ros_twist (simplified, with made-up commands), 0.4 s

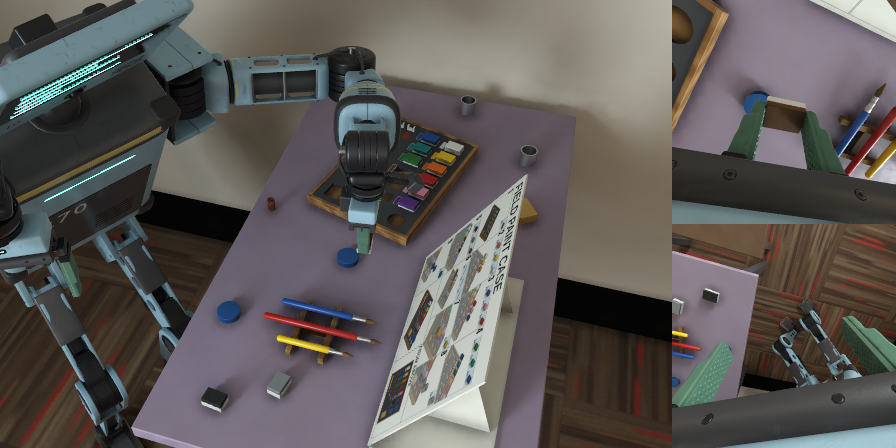R 404 -201 325, 0 0 -100, -52 -85 0, 110. L 489 347 101, 0 0 -100, 61 -79 0, 37. Base. Camera 1124 -297 1060, -52 47 -71, 68 74 -1

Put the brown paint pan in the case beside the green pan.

right_twist: {linear: {x: 0.000, y: 0.000, z: 0.000}, angular: {x: 0.00, y: 0.00, z: 0.00}}
right_gripper: {position: 0.110}
left_twist: {linear: {x: -0.092, y: 0.163, z: 0.006}, angular: {x: 0.01, y: -0.01, z: 0.72}}
left_gripper: {position: 0.027}
cmd_vel: {linear: {x: 0.000, y: 0.000}, angular: {z: 0.000}}
